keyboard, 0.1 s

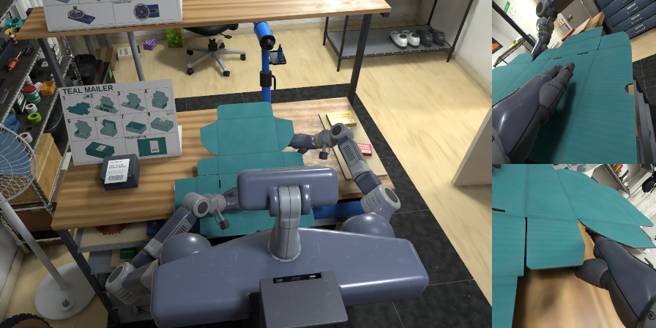R 163 1065 1094, -26 96 11, -88 -29 37, 63, tips 20 73 107, 29 148 91, 4 153 102, -17 145 98, -39 125 83. L -21 1086 848, 29 94 20, -76 35 -54, 30, tips 55 -104 74, 27 -143 97, 4 -154 101, -18 -148 94, -40 -124 84. Base. Camera 1926, -2 71 71, 100 2 0

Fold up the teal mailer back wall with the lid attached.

R> x2 index -2 -4 5 L> f7 x1
